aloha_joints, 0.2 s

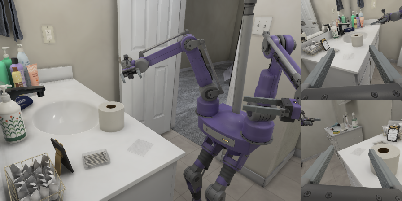R joints 39 22 111 89 107 98, 465 -283 205, 35 93 -7, 89 -36 -28, 80. L joints 51 6 108 90 111 81, 371 312 263, 50 -86 -8, -86 -50 -3, 80. Torso joints 277. Camera 978 622 509, -53 -75 -38, -82 57 3
[0.894, 0.104, 1.885, 1.569, 1.931, 1.413, 1.00, 0.676, 0.388, 1.938, 1.549, 1.876, 1.716, 1.00, 0.277]

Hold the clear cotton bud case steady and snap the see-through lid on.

[0.845, 0.074, 1.885, 1.547, 1.836, 1.411, 1.00, 0.641, 0.321, 1.963, 1.508, 1.790, 1.691, 1.00, 0.277]
